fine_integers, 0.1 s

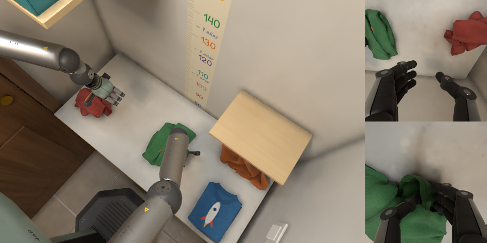R 572 -118 23, -3 -1 -100, -82 -58 3, 21, tips 0 -18 143, 23 21 146, 0 21 146, -23 20 146. L 570 245 263, 24 -4 -97, -1 100 -4, 40, tips 0 29 145, 23 -28 147, 0 -28 146, -23 -28 147. Base. Camera 386 -278 1176, 28 21 -94, 62 -78 1
57190,-11842,2346,27680,-14329,-333,2142,0,-1825,14273,2303,2099,14558,0,2087,14555,-2303,2023,14586,57016,24549,26271,-209,28954,-548,3950,0,2936,14499,2303,-2800,14656,0,-2784,14642,-2303,-2810,14663,0,0,0

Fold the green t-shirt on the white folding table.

57162,-11810,2372,27679,-14328,-332,946,0,-1025,14073,2303,1599,14458,0,1587,14455,-2303,1523,14486,57015,24563,26276,-209,28942,-549,3956,0,2905,14491,2303,-2766,14649,0,-2740,14635,-2303,-2782,14655,11,3,0
